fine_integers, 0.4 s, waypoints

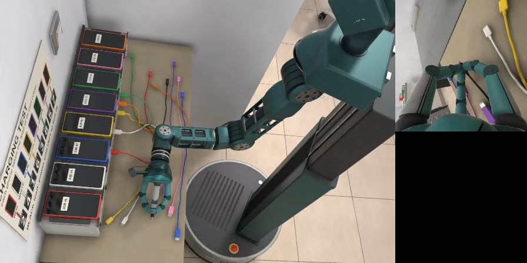R 302 392 45, -30 79 -53, 19 -50 -85, 3, tips 0 -4 147, 11 6 151, -11 6 151. Base. Camera 205 733 1228, 7 -49 -87, -89 -41 17
30163,39203,4456,-21069,-3845,2169,326,0,-423,14681,1112,642,15094,-1102,636,15064,0,0,0

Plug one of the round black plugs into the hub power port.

32323,35442,7273,-20733,590,-547,0,0,-325,14624,-304,-109,14262,202,-108,14242,-8,2,-2
